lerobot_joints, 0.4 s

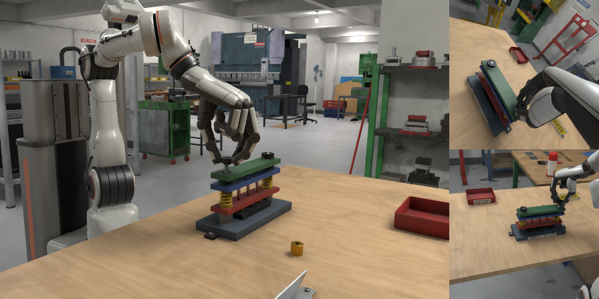R joints 26 -16 105 9 80 -79, 494 -77 1032, 4 1 -100, 91 41 4, 20, tips 21 44 177, 34 84 178, 8 87 178, -14 59 82, -30 58 74. Torso joints 296. Base. Camera 905 -801 1202, -49 85 -19, 86 50 1
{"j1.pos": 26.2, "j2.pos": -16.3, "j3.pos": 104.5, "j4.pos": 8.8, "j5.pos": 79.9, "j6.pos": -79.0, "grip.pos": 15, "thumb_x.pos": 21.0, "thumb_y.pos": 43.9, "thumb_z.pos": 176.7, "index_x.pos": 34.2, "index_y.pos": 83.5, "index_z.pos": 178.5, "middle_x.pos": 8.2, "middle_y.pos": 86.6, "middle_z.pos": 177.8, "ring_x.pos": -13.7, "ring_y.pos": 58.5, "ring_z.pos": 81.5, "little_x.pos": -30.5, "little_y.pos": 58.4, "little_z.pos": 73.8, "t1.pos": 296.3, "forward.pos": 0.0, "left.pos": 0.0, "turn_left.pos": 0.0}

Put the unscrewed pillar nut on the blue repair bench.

{"j1.pos": 17.7, "j2.pos": -13.7, "j3.pos": 101.0, "j4.pos": 4.1, "j5.pos": 72.2, "j6.pos": -60.1, "grip.pos": 4, "thumb_x.pos": 23.2, "thumb_y.pos": 70.2, "thumb_z.pos": 167.7, "index_x.pos": 31.7, "index_y.pos": 71.5, "index_z.pos": 174.5, "middle_x.pos": 8.0, "middle_y.pos": 74.9, "middle_z.pos": 173.0, "ring_x.pos": -14.7, "ring_y.pos": 60.5, "ring_z.pos": 79.5, "little_x.pos": -30.4, "little_y.pos": 59.0, "little_z.pos": 72.4, "t1.pos": 296.3, "forward.pos": 0.0, "left.pos": 0.2, "turn_left.pos": 0.0}
